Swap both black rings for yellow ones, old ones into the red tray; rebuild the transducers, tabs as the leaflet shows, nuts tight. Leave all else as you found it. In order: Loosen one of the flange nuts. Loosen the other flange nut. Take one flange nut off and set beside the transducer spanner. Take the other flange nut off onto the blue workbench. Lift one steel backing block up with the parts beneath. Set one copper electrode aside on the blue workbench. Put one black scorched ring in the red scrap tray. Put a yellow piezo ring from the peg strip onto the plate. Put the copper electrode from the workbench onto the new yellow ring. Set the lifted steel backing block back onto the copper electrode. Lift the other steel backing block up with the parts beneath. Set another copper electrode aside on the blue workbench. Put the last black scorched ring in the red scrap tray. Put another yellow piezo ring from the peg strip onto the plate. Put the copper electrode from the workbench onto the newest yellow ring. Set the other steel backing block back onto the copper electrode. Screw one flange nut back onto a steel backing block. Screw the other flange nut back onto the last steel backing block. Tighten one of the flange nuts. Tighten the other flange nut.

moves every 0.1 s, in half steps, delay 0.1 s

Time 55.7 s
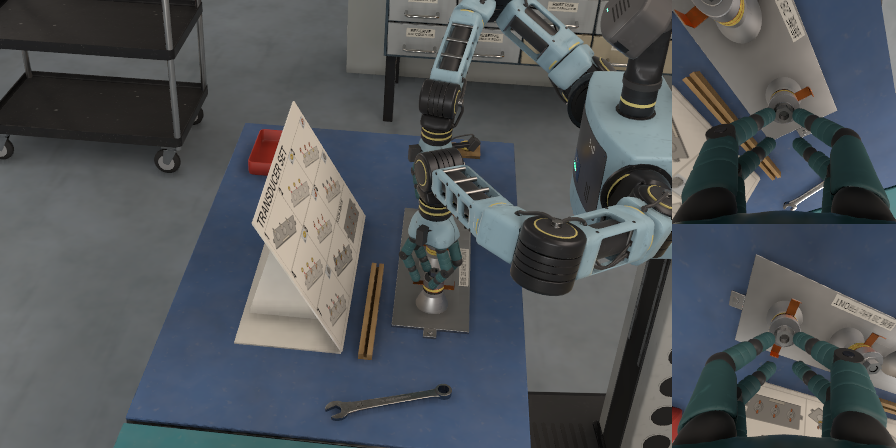C535 R554764656500600500527500404017t519484631i519517631m481516631r481484631e585682721 L549764594500600500581500441016t518516631i519484632m481484631r481517631e582701525

R502500500500498500500t500504500i500500499m500495500r500505500 Lt500500499i500501499m500505500r500496500
R502500500500490500500t500501499i500496498m500497499r500502499 L504500499500490500500t500500499r500496500
R505500493500452500500t500504498i500491496m500494497r500505497 L508500497500452500500t500496499i500505499m500502499r500498499
R510500486500406500500t500506497i500486495m500491496r500508496e488518502 L515498495500406500500t500492498i500510497m500505497r500495497e507490495
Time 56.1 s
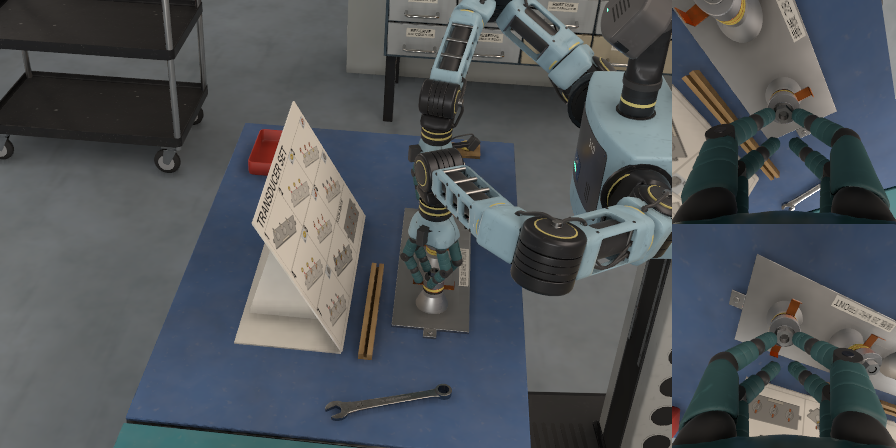C535 R554764656500600500530500404015t519485631i519516631m481512631r481488630e585682720 L549764593500600500582500443016t518516631i519483631m481488631r481513631e582701525

R516498483500368500500i500487496e487524504 L521498494500368500500t500490497i500513495m500509496r500491496e509486494
R520500485500348500500t500507498r500506498e485530507 L526498498498346500500i500513495
R522500488500340500500r500504499e489526508 L527498504498338500500r500495498
R525500492500336500500e491524510 L526498508498334500500r500497499
